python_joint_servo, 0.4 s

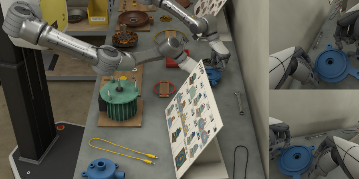R joints 67 5 -80 58 24 -64 125, 780 138 35, 23 37 -90, 86 -52 1, 10, tips 17 32 123, 18 69 123, 7 47 81, -11 43 71. L joints 66 39 -72 56 88 -39 -5, 837 239 33, -4 -6 -100, -86 51 0, 3, tips 17 -38 123, 18 -65 124, 7 -49 68, -11 -46 60. Torso joints 722. Base. Camera 1089 -1570 1246, -29 75 -59, 94 33 -4
right.servo_j([1.176, 0.083, -1.400, 1.004, 0.410, -1.113, 2.175])
right.gripper.move(0.010)
right.move_thumb(0.017, 0.032, 0.123)
right.move_index(0.018, 0.069, 0.123)
right.move_middle(0.007, 0.047, 0.081)
right.move_ring(-0.011, 0.043, 0.071)
left.servo_j([1.152, 0.681, -1.255, 0.969, 1.545, -0.678, -0.080])
left.gripper.move(0.003)
left.move_thumb(0.017, -0.038, 0.123)
left.move_index(0.018, -0.065, 0.124)
left.move_middle(0.007, -0.049, 0.068)
left.move_ring(-0.011, -0.046, 0.060)
torso.move(0.722)
base.move(0.000, 0.000, 0.000)

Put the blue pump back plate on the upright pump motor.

right.servo_j([1.237, 0.159, -1.336, 1.189, 0.461, -1.274, 2.149])
right.gripper.move(0.000)
right.move_thumb(0.018, 0.039, 0.120)
right.move_index(0.017, 0.069, 0.124)
right.move_ring(-0.011, 0.043, 0.072)
left.servo_j([1.197, 0.790, -1.252, 1.194, 1.480, -0.726, 0.100])
left.gripper.move(0.000)
left.move_thumb(0.021, -0.066, 0.109)
left.move_index(0.024, -0.038, 0.107)
left.move_middle(0.007, -0.048, 0.067)
left.move_ring(-0.011, -0.045, 0.061)
torso.move(0.723)
